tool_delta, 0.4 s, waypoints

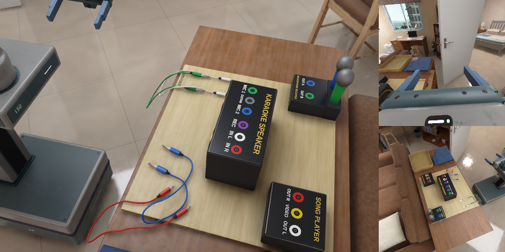R -278 477 724, -21 26 -94, -98 -4 21, 110. Base. Camera 845, 0 77 63, 100 0 0

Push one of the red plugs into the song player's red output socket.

R499497501500500500500 B576497458
